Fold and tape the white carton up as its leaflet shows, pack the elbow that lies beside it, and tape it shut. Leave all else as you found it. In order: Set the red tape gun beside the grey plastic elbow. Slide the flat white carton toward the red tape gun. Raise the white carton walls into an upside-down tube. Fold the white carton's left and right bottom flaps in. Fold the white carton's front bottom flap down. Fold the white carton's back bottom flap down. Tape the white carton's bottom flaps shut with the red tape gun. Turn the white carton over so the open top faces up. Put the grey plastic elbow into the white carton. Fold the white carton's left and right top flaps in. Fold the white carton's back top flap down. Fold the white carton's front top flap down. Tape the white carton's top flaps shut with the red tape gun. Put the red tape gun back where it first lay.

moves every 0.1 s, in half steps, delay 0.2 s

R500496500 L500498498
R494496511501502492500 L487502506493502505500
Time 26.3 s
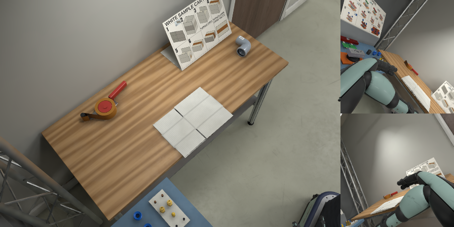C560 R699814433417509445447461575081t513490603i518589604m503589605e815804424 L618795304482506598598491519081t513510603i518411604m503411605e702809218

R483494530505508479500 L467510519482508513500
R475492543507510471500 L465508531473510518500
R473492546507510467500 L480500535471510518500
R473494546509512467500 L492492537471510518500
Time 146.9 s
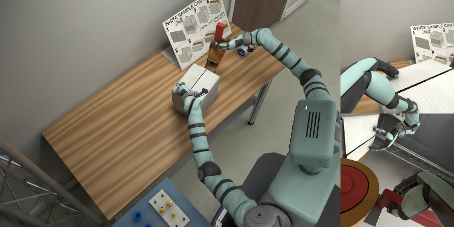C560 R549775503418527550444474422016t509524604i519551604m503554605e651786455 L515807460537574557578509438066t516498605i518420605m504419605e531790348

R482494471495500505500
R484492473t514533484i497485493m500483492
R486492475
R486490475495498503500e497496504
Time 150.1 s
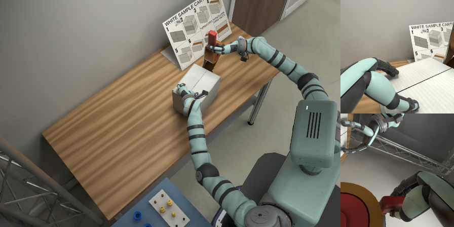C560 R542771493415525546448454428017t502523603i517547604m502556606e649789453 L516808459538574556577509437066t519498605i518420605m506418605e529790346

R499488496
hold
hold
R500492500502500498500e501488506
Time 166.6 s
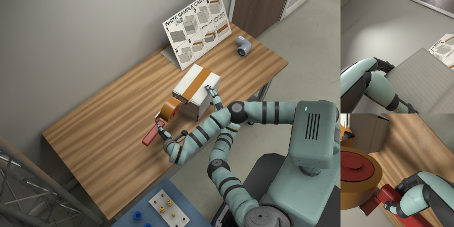C560 R479802406438494578512598517015t518526604i518555605m504552605e560764402 L541820459457546578522589460081t513510603i518411604m504410605e541792352

R504508503 Lm499514501
R504506503502500498500
R507502505
R507498507 Li499515503
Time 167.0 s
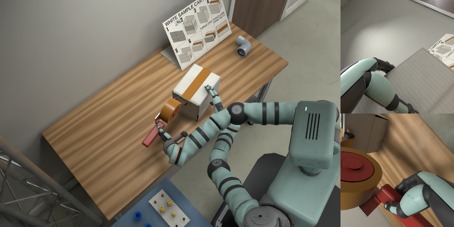C560 R479805406438494578512598517015t518526604i518555605m504552605e560765401 L541820459457546578522589460081t513510603i518411604m504410605e541792352

R507494509502500498500 Lm500514501
R505490507
R505488507
R505488507t488524490i500483494m500492497
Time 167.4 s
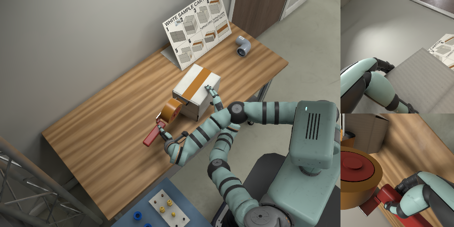C560 R480805407438494578513598518015t518526604i518555605m504552605e561765403 L541820459457546578522589460081t513510603i518411604m503410605e541792352

R507486507
R507484509
R505484509
R505482509
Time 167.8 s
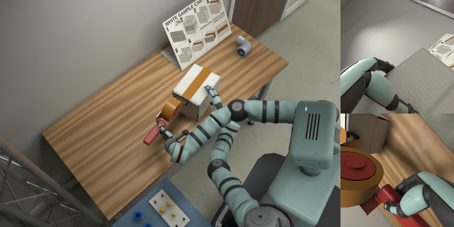C560 R481803407438494578513598518015t517525604i517555605m504551604e561764405 L541820459457546578522589460081t513510603i518411604m504410605e541792352

R507482509
R507484507
R505488507
hold
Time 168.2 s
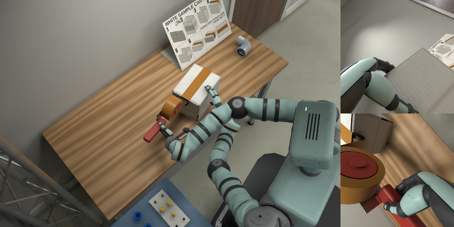C560 R481800408438494578513598517015t517525605i517555605m504551604e561763407 L541820459457546578522589460081t513510603i518411604m504410605e541792352

hold
hold
Lm499513501
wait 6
Rt488525488m500494498
hold
Rt488526488i500482493
R503498505507500493500t488531484i500478491m501492497 Lm500513501
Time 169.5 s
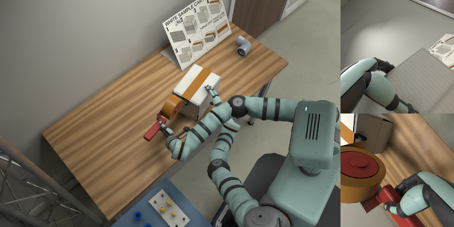C560 R481799409438494578513598517016t517525604i517555605m504551604e561762408 L541820459457546578522589460081t513510603i518411604m503410605e541792352

R503500505514500490500
R503500505518500489500i498479492
R505500507520500487500t489534483i494482493m500495498
R505498507518500487500t490534483i494482493
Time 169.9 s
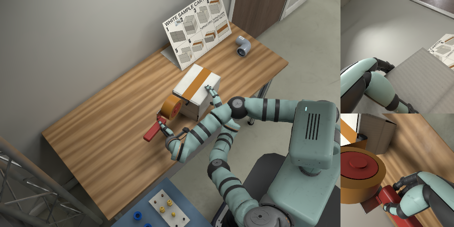C560 R481800408438493578516596522017t517522605i524555605m504549604e561762406 L541820459457546578522589460081t513510603i518411604m504410605e541792352

R504500503518500487500t498529486m500487494 Lm500513502
R502506500514500490500t504525489i496482493m500481492 Li499515503m500513502
R502514498t510522491i496484493m500480491
R502518500502500498500t515521493m500479491
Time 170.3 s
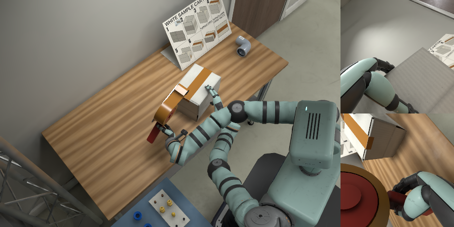C560 R482800410437488577524591534011t496531600i520550604m504558607e561764403 L541820459457546578522589460081t513510603i518411604m504410605e541792352

R502520502t520521494m500480490
R502518500t522521493
R504518501500500498500t524523493
R502512500t526524492i500491496
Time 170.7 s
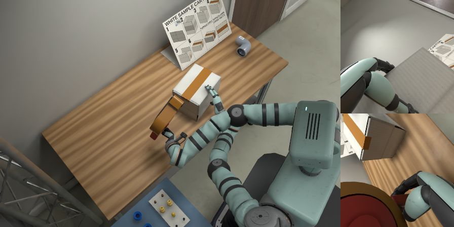C560 R482805410437487576525590536007t491532598i517545602m507556606e561767400 L541820459457546578522589460081t513510603i518411604m504410605e541792352

R502502500t527525491m497481491
Rt527526489
Rt527528488
Ri499484493m501482491
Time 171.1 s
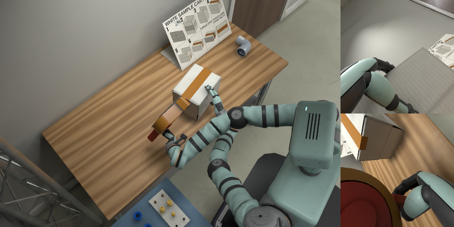C560 R482807410437488576526589536012t497528601i517548603m504556606e561769399 L541820459457546578522589460081t513510603i518411604m504410605e541792352

Rt510531485i499477490m502487493
Rt504530486i500476490 Lm499513501
hold
hold
